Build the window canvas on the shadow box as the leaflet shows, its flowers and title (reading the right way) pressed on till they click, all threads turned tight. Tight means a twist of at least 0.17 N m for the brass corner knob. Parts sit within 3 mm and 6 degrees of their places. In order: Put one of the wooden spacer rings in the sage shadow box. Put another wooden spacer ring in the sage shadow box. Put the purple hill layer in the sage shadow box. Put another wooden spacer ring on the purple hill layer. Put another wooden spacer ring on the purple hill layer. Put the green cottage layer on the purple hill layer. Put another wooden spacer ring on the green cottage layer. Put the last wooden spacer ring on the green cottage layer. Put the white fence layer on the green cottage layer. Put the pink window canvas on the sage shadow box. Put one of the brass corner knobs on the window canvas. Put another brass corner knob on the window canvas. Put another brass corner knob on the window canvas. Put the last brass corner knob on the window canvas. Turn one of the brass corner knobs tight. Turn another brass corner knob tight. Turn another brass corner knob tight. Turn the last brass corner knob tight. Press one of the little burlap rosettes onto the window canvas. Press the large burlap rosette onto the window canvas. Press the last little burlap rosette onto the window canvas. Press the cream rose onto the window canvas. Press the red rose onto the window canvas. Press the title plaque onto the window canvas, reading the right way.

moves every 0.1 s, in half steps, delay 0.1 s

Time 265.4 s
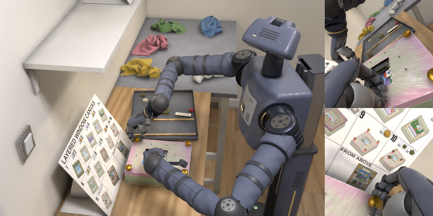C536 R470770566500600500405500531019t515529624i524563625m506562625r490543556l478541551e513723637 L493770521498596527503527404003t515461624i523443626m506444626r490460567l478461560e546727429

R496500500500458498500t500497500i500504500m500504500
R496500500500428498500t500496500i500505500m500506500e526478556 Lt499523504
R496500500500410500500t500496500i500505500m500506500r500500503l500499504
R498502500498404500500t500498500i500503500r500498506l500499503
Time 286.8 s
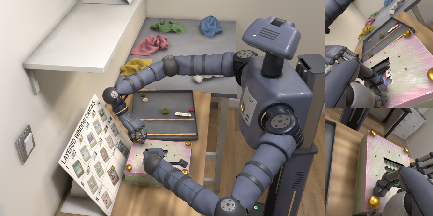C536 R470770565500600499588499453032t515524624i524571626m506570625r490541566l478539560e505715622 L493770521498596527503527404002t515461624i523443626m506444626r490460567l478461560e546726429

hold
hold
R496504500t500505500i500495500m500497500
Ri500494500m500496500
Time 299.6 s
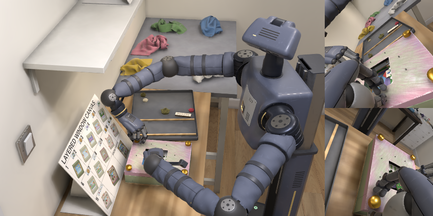C536 R469771565500600499592500460032t515523624i524570626m506570625r490540566l479540559e505713619 L493770521498596527503527404002t515461624i523443626m506444626r490460567l478461560e546726430

Rt500504500i500495500m500496500
R496504498t500505500i500494500m500495500
Ri500494500m500495500
Rt500504500i500495500m500495500
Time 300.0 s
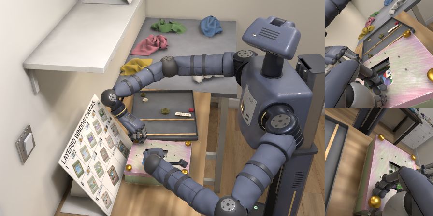C536 R469771565500600500592500460024t515527624i524565626m506567625r490540566l479540559e505713619 L493770521498596527503527404003t515461624i523443626m506444626r490460567l478461560e546726429

Rt500504500m500496500
R496504500500502500500t500502499i500498499m500500499
Rt501506498i499496498m500499498r500500498l500500499
R496504500500504500500t501507498m500498499r500500497l500500497
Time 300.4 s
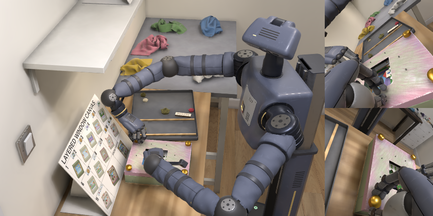C536 R469771565500600500591500460020t515528624i524563626m506564625r490540566l479540559e505713619 L493770521498596527503527404003t515461624i523443626m506444626r490460567l478461560e546726429

R496502498500510500500i499495499
R496502498500538500500t501507499m500497500r500500497l501501498e507500535
R496502500500566500500r500500497l501501498
R496502500500582500500t501508498i499494498l501501498e526502580
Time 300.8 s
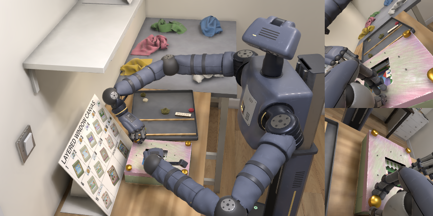C536 R469771565499600500582501443019t515529624i524563626m506563625r490540562l479540556e506713623 L493770521498596527502527404003t515461624i523443626m506444626r490460567l478461560e546726430

R496502500498588498500m500497499r500500497l500500498
R496502500498590498500t501509497l500500498e536492583
R496502500498588500500t502510497r500501497l500500498
R496502500500584500500m500497498l500501498
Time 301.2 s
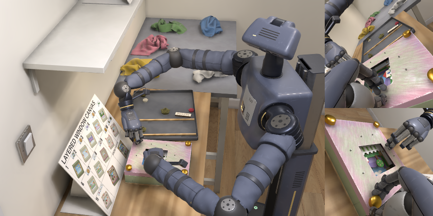C536 R469771566500600500532500405018t514529624i524562625m506563625r490540559l479541553e512713640 L493770521498596527503527404003t515461624i523443626m506444626r490460567l478461560e546727429

R496502500500580500500l500501498
R496502498498574500500i499494499r500501499e523472538
R496502498498568500500
R496502498500560500500
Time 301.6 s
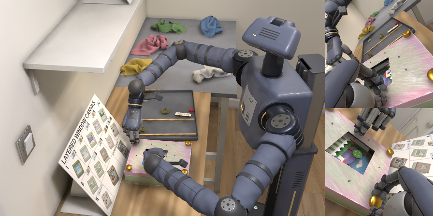C536 R469771566500600500476500403018t514529624i524562625m506563624r490541557l478542551e518709651 L493770521498596527503527404003t515461624i523443626m506444626r490460567l478461560e546726429

R496502498500554500500i498494498r500501499
R494502500500554498500
R496502500500554498500
R496502500500558500500
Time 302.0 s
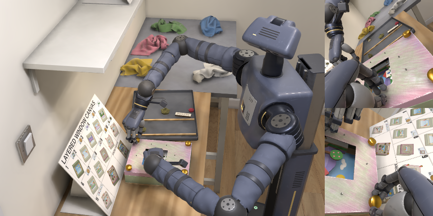C536 R469771566500600500439500420018t514529624i524562625m506563624r490542556l478542551e520704653 L493770521498596527503527404003t515461624i523443626m506444626r490460567l478461560e546726430

R496502500500562500500e494504494
R496502498500570500500
R494502498500578500500
R494502498500586500500t504510498m500497500r499501500e469512454
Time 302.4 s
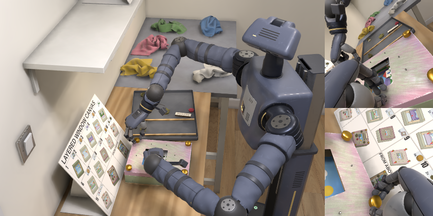C536 R469771566500600500410500457018t514529624i524562625m506563624r490542556l478542551e519706652 L493770521498596527503527404003t515461624i523443626m506444626r490460567l478461560e546727429

R496502500500590500500
R496502498502586498500
R496502498502574498500
R496502498500546500500
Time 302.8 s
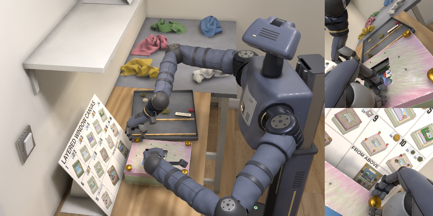C536 R469771566500600500402500518018t515529624i524562625m506562625r490543556l478542551e512709641 L493770521498596527502527404003t515461624i523443626m506444626r490460567l478461560e546727429

R496502498500518500500
hold
hold
Rt502508498i499495499m500498499
R496502500500498498500t501503500i500498500m500499500
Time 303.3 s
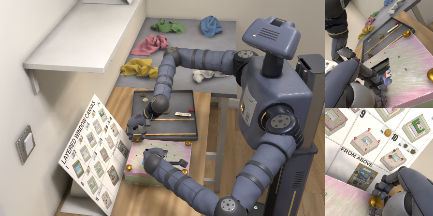C536 R469771566499600500405499531018t515529624i524562625m506562625r490543556l478542551e510711636 L493770521498596527502527404003t515461624i523443626m506444626r490460567l478461560e546727429

R496502500500496498500t500499500i500501500m500501500e500488502
R496500498500488498500t500498500i500502500m500502500e503488510
R496500498500460500500t500497500i500504500m500504500
R496500500500432500500t500496500i500505500m500504500
